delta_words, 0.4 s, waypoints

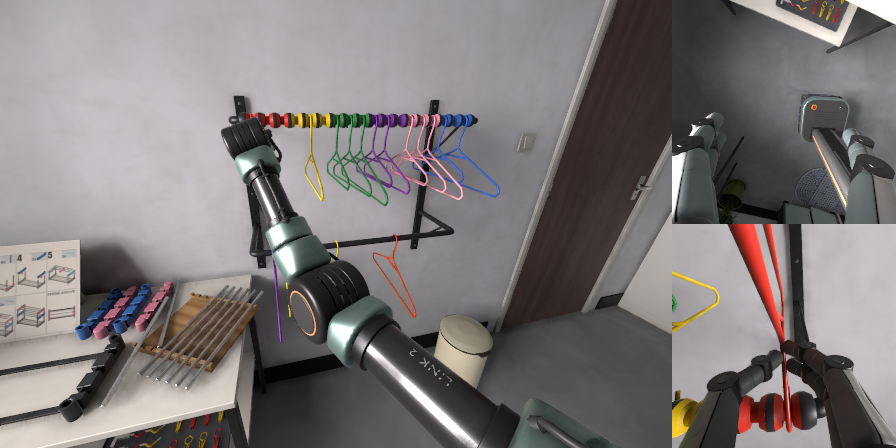R -221 71 699, -25 14 96, -97 -2 -25, 0, tips 0 -10 145, 12 6 147, -12 9 147. L -493 290 -36, 1 100 0, 87 0 50, 126, tips 0 75 145, 12 -74 147, -12 -74 147. Base. Head -30 23. Camera 642, 0 39 92, 100 0 0

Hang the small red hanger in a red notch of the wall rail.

R near 1 open 8t500495500i500504500m500505500 L right 1 tipaway 0 B500499500
